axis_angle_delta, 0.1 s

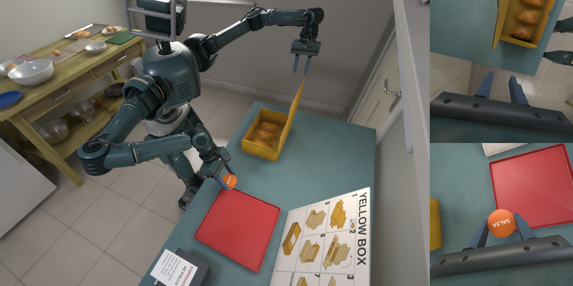R 450 -308 82, 50 0 -86, 0 -100 0, 54. L 548 259 250, 1 -14 -99, -100 -2 -1, 34. Base. Camera 649 -699 755, -36 58 -73, 89 46 -7

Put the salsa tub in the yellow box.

right position: -0.3 6.0 1.5; rotation: -0.29 0.47 -0.83 0.2; gripper: 5.3
left position: 0.0 0.0 0.0
base: 0.0 0.0 0.0
